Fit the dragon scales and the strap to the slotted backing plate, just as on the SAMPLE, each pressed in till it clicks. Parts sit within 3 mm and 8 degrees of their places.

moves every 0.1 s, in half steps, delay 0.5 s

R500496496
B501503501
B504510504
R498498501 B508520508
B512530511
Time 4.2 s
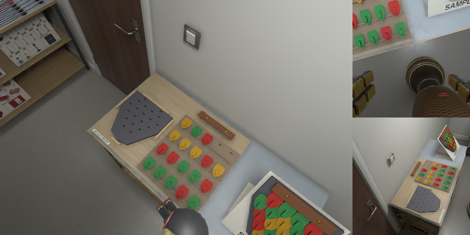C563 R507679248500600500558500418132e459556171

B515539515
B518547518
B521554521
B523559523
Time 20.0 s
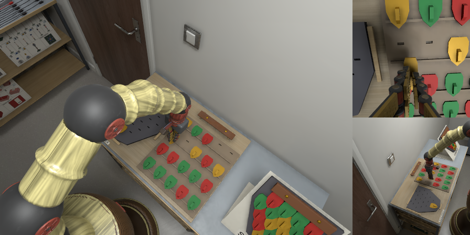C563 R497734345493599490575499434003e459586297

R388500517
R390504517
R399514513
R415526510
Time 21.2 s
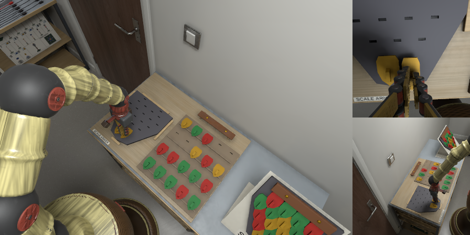C563 R443742355492599490575500434005e433585305

R501500497
R501502497
R501506497
R501508497
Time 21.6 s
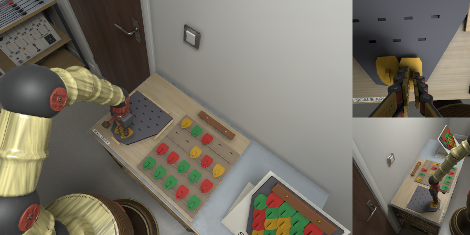C563 R443742355492599491575500434006e433585305

R501508497
R499508498
R499508498499500503500
R499508496497500503500
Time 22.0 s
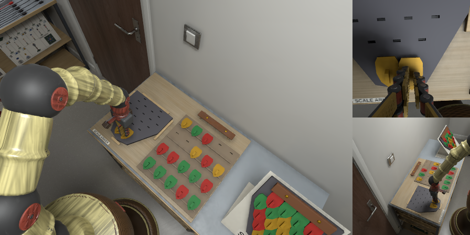C563 R443743355492599491575500434007e433586306

R501508496497500503500
R501512496
R501516496497500503500
hold
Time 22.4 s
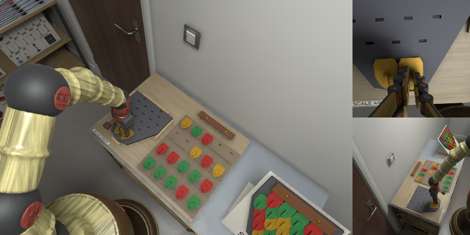C563 R443745355491599490575500433007e434587308

hold
R501506496501500497513
R499498496504500494500
R499496496
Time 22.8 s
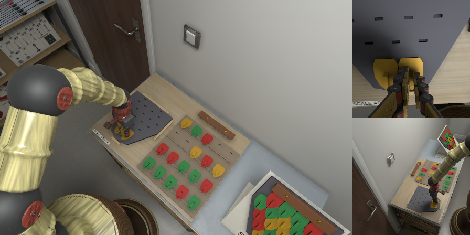C563 R443745355490599489575500433007e435588309

hold
hold
hold
hold
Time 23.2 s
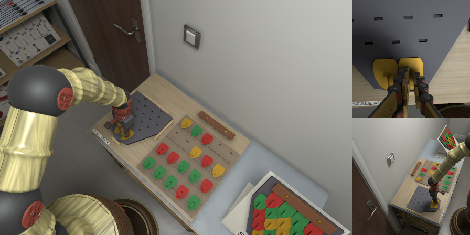C563 R443745355491599490575500433007e434588308

hold
R501486496
R504474494
R524460488
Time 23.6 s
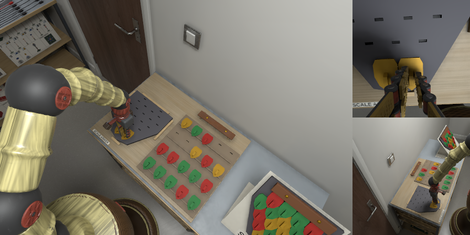C563 R443745355492599491575500433020e434587307

R547458476
R574466468
R590480461
R598492458
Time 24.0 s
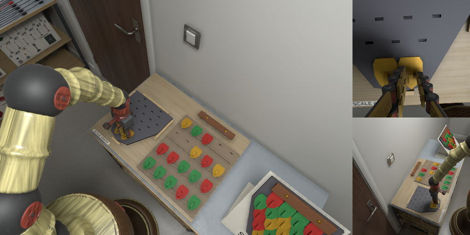C563 R444742355492599491575500433020e434586306

R597496456
R595498457
R595500457
R586508462
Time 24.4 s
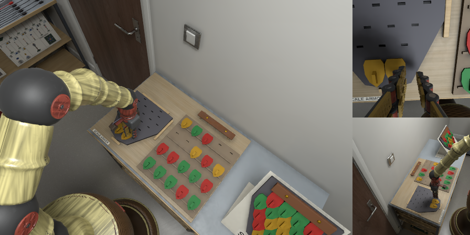C563 R457737349492599491575500433020e440581299

R574514468
R546520479
R520520489
R503512495
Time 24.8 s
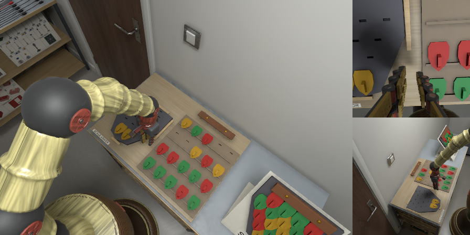C563 R477737340491599491574501433020e451582295

hold
hold
R501498497
hold
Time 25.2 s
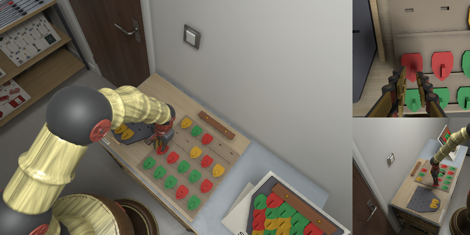C563 R488741335491599491575500433020e457585294

hold
hold
R501498497
hold
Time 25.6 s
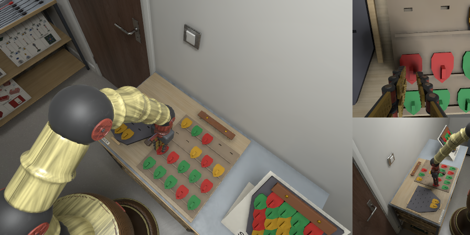C563 R488742335492599491575500433020e457586295

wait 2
R499506498500498500500
R499514498
R499518498
R499514498500500500480
R499506496
R499502496
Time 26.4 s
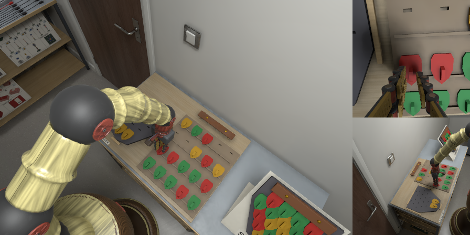C563 R488742335492599491575500434020e458586295

hold
hold
R501498497
hold
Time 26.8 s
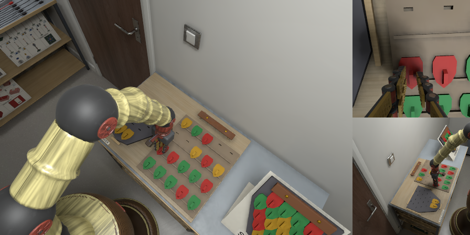C563 R488746336492599490575499434020e459588297

hold
hold
hold
hold
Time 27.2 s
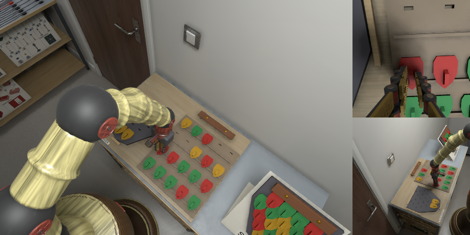C563 R488746335492599491575500434008e459589297

R501488497
R499474498
R490452503
R478440511
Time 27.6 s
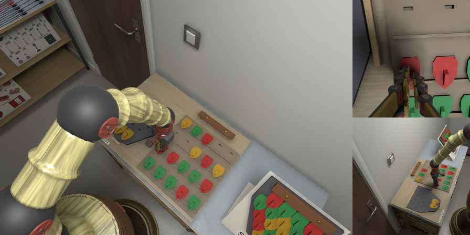C563 R488746336492599491575500434003e459589297

R453450532
R430470550
R416488560
R415494563
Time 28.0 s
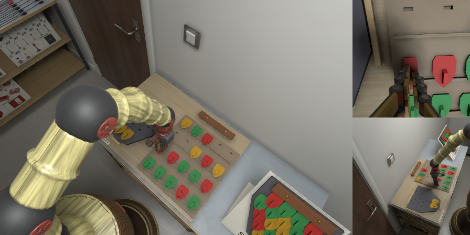C563 R488741336493599491575500434003e457585295

R416496560
R416496559
R416498559
R415498561
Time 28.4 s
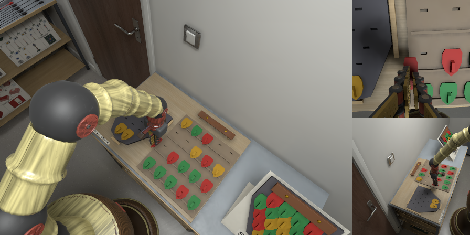C563 R475734346493599490575499434003e448582297

R415500561
R418506560
R428518550
R443528539503502501500
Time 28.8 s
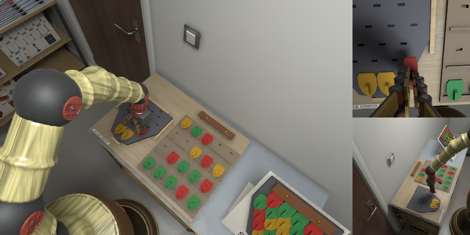C563 R459734357493599490575499434003e439583303

R467530521
R487524506
R499512498
hold
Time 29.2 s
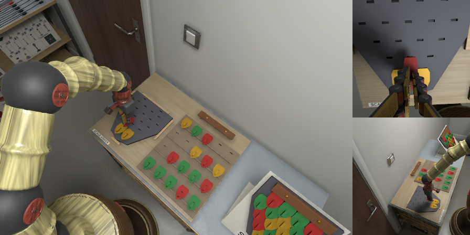C563 R442735370493599490575499434003e430588311

R501498497
hold
hold
R499500496
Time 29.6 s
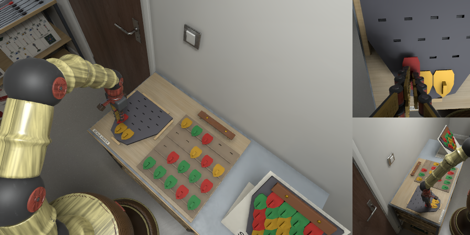C563 R436742375492599491575500434004e429591315

R499504496
R499508496
R499508498
R499508498501500502500
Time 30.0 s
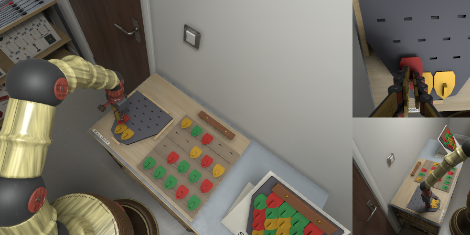C563 R436742375492599491575500434006e429592315

R501508497499500503500
R501508497497500503500
R501508497497500503500
R501512496497500503500
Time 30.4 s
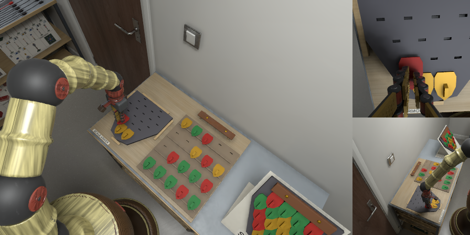C563 R436744375492599491575500434007e429593316

R501516496497500503500
Re504518524
R501516496
hold
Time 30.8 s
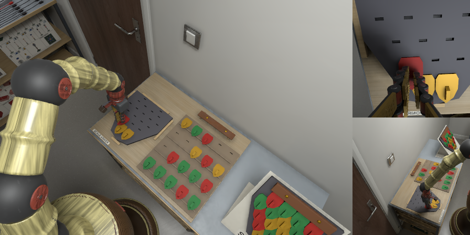C563 R436745375491599490575500434007e430594317

hold
R499506496501500497513
R499498496503500495500
R499496498503500497500
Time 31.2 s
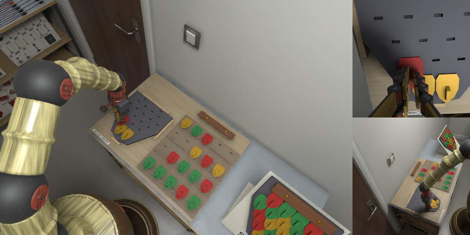C563 R436745375490599489575501434007e430595318

hold
hold
hold
hold
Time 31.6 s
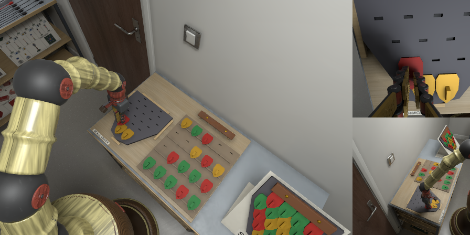C563 R436745375491599490575500434007e430594318

R501498496
hold
hold
R501486496
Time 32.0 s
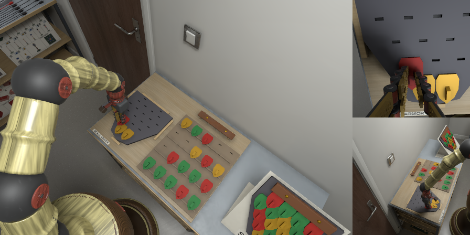C563 R436745375491599491575500433019e429594317

R503472491
R518458471
R535456445
R552466420
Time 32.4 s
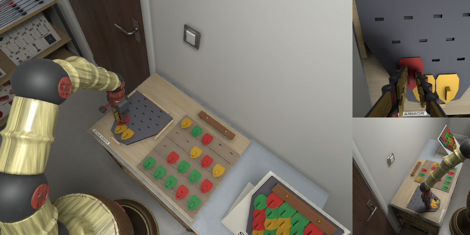C563 R436745375492599491575500433019e429593317

R560482407
R562494400
R563498402
R563498402
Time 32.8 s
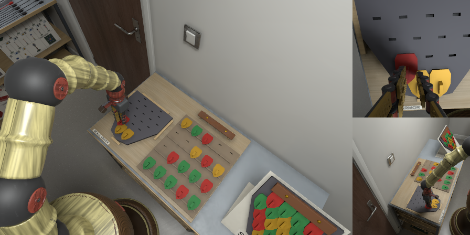C563 R441738367492599491575501433020e431587311

R562498400
R562498400
R563500402
R559506410
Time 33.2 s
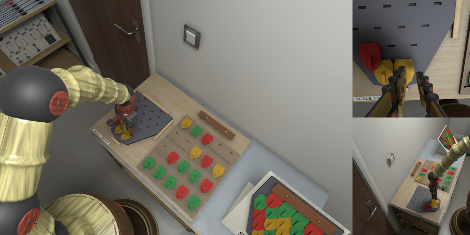C563 R452737350491599492575501433020e437581300

R550512421
R532520448e529508499
R515522474e521514514
R504514492e511512515
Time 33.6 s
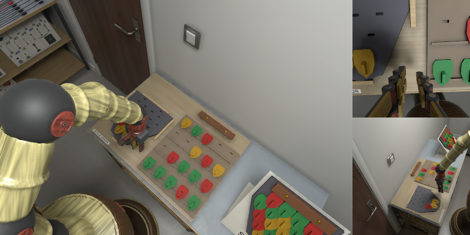C563 R465737330491599492575501433020e445577289

R501504497e505508509
Re502504506
hold
hold
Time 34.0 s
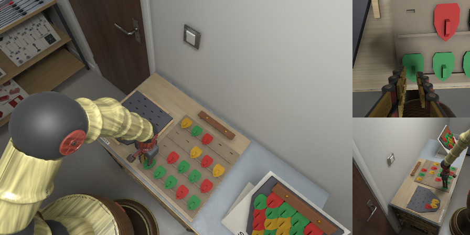C563 R472741318491599491575501433020e451578287

hold
R501508497
R501516496
R501518496
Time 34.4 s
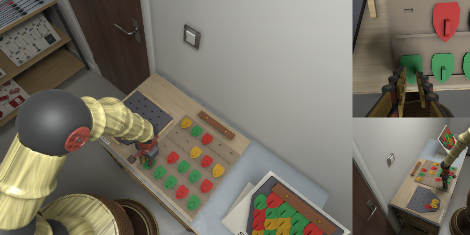C563 R473742318492599491575500433020e451579287

R501512497502500499480
R499508498
R499504496
hold
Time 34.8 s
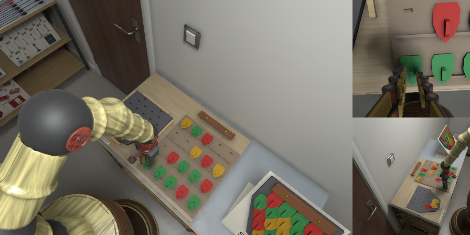C563 R473744318492599491575500433020e452580288

hold
hold
hold
hold
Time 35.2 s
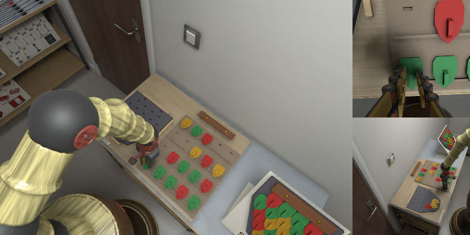C563 R473746318492599491575500434019e453581289

hold
hold
R499486498
R500472500
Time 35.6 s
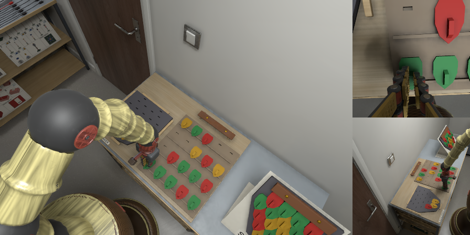C563 R473746318492599491575500433006e453582289

R494452508
R486442521
R470452550
R456470577498500501500
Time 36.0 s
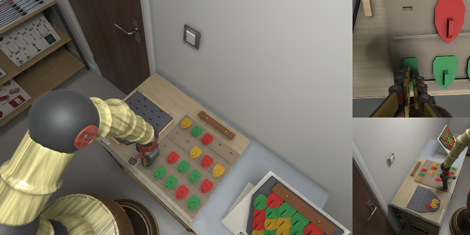C563 R473746318492599491575500433004e452581289

R447488590
R448496594
R447498591
R447498589
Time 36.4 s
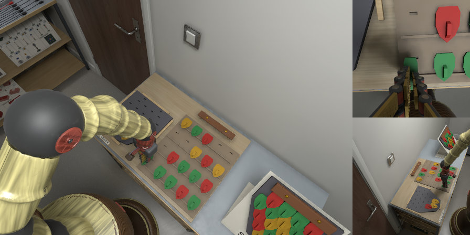C563 R470736323493599492575500434003e446576286

R447500589
R446506587503500501500
R454516580
R462526565
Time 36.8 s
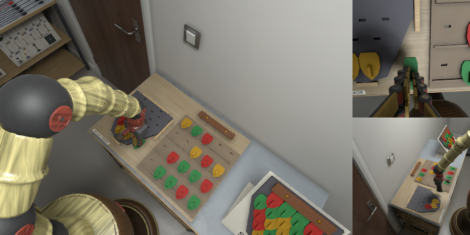C563 R457734345493599490575499434003e440579296

R478530536
R493526511
R501514497
hold
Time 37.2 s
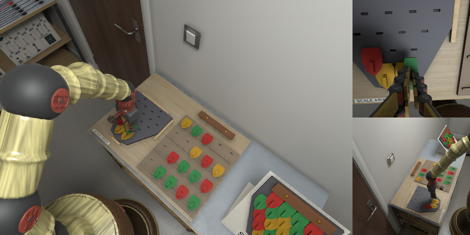C563 R447737363493599490575499434003e435584306

hold
hold
hold
hold
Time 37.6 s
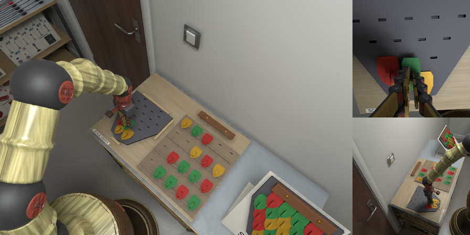C563 R445742366492599491575500434005e434589311

R499498498
R499502498
R499506498
R499508498
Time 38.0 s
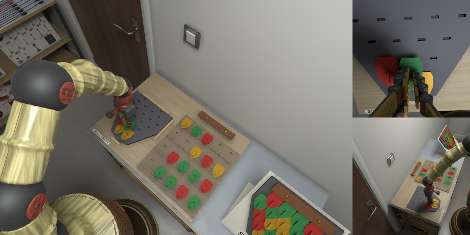C563 R445742367492599491575500434007e434589311

R499508498
R501508497499500503500
R501508497
R501508497497500503500
R499510496
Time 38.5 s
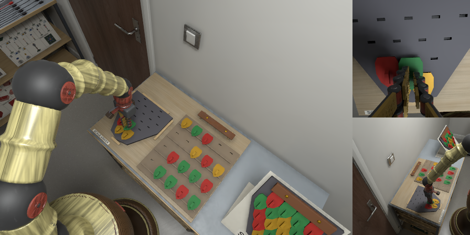C563 R445743367492599491575500434007e434590312

R499514496497500503500
R499516496
hold
hold
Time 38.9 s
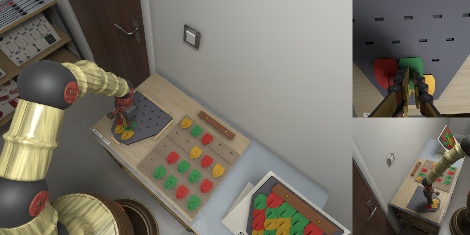C563 R445745367491599490575500434007e435591314

R499504496500500500513
R499498496503500497500
R499496498
hold
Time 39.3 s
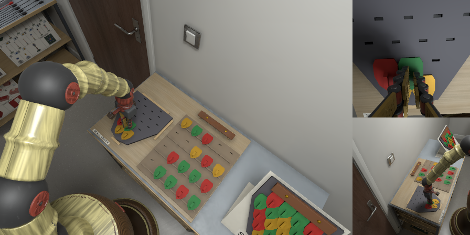C563 R445745367491599490575500433007e435592314

hold
R499496496
hold
hold
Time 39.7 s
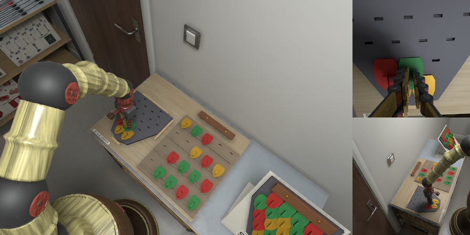C563 R445745367492599490575500433007e435591313

R501484496
R506470492
R528458476
R555456457
